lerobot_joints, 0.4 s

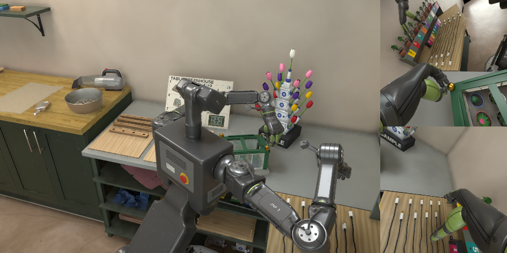R joints 90 105 -62 127 -88 79 -156, 333 -419 254, 0 0 -100, 100 0 0, 96, tips 15 -12 123, 21 106 124, 4 106 125, -13 107 122, -28 104 102. L joints 91 12 -81 72 118 -77 -55, 463 -67 187, 0 -1 -100, 40 92 -1, 2, tips 14 -41 122, 24 -58 124, 6 -56 124, -11 -43 56, -22 -42 51. Torso joints 367. Base. Camera -652 -739 1065, 57 63 -53, 74 -67 -1
{"right_j1.pos": 90.2, "right_j2.pos": 104.6, "right_j3.pos": -61.9, "right_j4.pos": 126.7, "right_j5.pos": -87.7, "right_j6.pos": 78.6, "right_j7.pos": -156.0, "right_grip.pos": 100, "right_thumb_x.pos": 15.0, "right_thumb_y.pos": -12.1, "right_thumb_z.pos": 123.1, "right_index_x.pos": 21.1, "right_index_y.pos": 105.7, "right_index_z.pos": 124.2, "right_middle_x.pos": 4.0, "right_middle_y.pos": 106.3, "right_middle_z.pos": 125.3, "right_ring_x.pos": -12.5, "right_ring_y.pos": 106.7, "right_ring_z.pos": 121.6, "right_little_x.pos": -28.1, "right_little_y.pos": 104.4, "right_little_z.pos": 102.2, "left_j1.pos": 91.2, "left_j2.pos": 12.3, "left_j3.pos": -80.6, "left_j4.pos": 72.2, "left_j5.pos": 118.1, "left_j6.pos": -76.7, "left_j7.pos": -54.6, "left_grip.pos": 2, "left_thumb_x.pos": 13.7, "left_thumb_y.pos": -40.6, "left_thumb_z.pos": 122.1, "left_index_x.pos": 23.7, "left_index_y.pos": -58.0, "left_index_z.pos": 124.5, "left_middle_x.pos": 5.7, "left_middle_y.pos": -56.5, "left_middle_z.pos": 123.8, "left_ring_x.pos": -10.6, "left_ring_y.pos": -43.3, "left_ring_z.pos": 55.7, "left_little_x.pos": -22.4, "left_little_y.pos": -42.2, "left_little_z.pos": 51.0, "t1.pos": 366.9, "forward.pos": 0.0, "left.pos": 0.0, "turn_left.pos": 0.0}

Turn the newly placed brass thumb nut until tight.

{"right_j1.pos": 90.0, "right_j2.pos": 104.9, "right_j3.pos": -62.5, "right_j4.pos": 126.9, "right_j5.pos": -88.0, "right_j6.pos": 77.9, "right_j7.pos": -156.0, "right_grip.pos": 100, "right_thumb_x.pos": 14.9, "right_thumb_y.pos": -12.0, "right_thumb_z.pos": 123.1, "right_index_x.pos": 21.1, "right_index_y.pos": 105.6, "right_index_z.pos": 124.3, "right_middle_x.pos": 3.9, "right_middle_y.pos": 106.3, "right_middle_z.pos": 125.3, "right_ring_x.pos": -12.6, "right_ring_y.pos": 106.7, "right_ring_z.pos": 121.6, "right_little_x.pos": -28.2, "right_little_y.pos": 104.3, "right_little_z.pos": 102.2, "left_j1.pos": 91.7, "left_j2.pos": 12.3, "left_j3.pos": -81.5, "left_j4.pos": 72.2, "left_j5.pos": 118.7, "left_j6.pos": -76.3, "left_j7.pos": -54.7, "left_grip.pos": 5, "left_thumb_x.pos": 15.4, "left_thumb_y.pos": -38.1, "left_thumb_z.pos": 123.6, "left_index_x.pos": 23.5, "left_index_y.pos": -58.6, "left_index_z.pos": 124.4, "left_middle_x.pos": 5.9, "left_middle_y.pos": -58.0, "left_middle_z.pos": 124.3, "left_ring_x.pos": -9.6, "left_ring_y.pos": -40.3, "left_ring_z.pos": 65.7, "left_little_x.pos": -21.3, "left_little_y.pos": -39.1, "left_little_z.pos": 60.0, "t1.pos": 369.9, "forward.pos": 0.0, "left.pos": 0.0, "turn_left.pos": 0.0}
